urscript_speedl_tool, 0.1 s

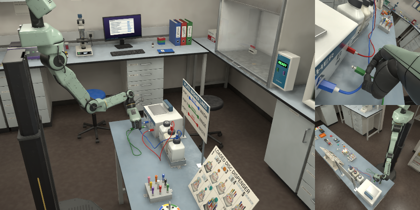R -132 1157 1838, 12 99 3, 26 -1 -97, 0, tips 22 45 129, 25 63 131, 9 55 75, -13 52 67. Base. Camera 1208, 0 46 89, 100 -1 0

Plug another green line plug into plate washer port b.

speedl(in_tool([0.049, -0.004, 0.013, 0.00, 0.00, 0.00]), a=5)
rq_move(255)
set_thumb([0.000, 0.000, 0.000])
set_index([0.000, 0.000, 0.000])
set_middle([0.000, 0.000, 0.000])
set_ring([0.000, 0.000, 0.000])
set_base([0.000, 0.000, 0.00])
